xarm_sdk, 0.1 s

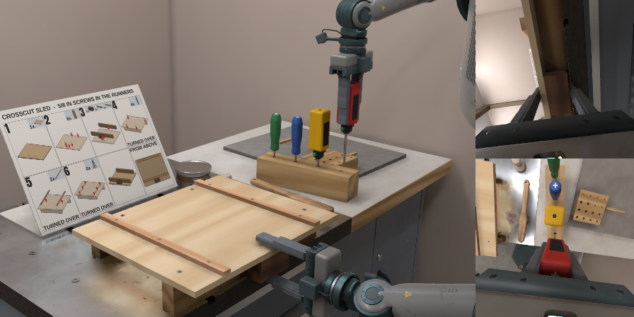R 320 -486 217, -1 0 -100, -50 -87 0, 42. L 464 -29 43, 85 -53 0, 0 0 -100, 70. Base. Camera 310 1064 624, 18 -93 -32, -98 -19 1
right.set_servo_cartesian([319.9, -485.7, 216.8, 179.8, 0.6, -30.1])
right.set_gripper_position(277)
left.set_servo_cartesian([464.0, -28.7, 43.3, -90.1, 0.1, -121.7])
left.set_gripper_position(462)
base.move(0.0, 0.0, 0.0)

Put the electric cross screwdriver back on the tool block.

right.set_servo_cartesian([324.4, -487.1, 203.4, 180.0, 1.1, -30.1])
right.set_gripper_position(210)
left.set_servo_cartesian([464.0, -28.6, 43.2, -90.1, 0.0, -121.7])
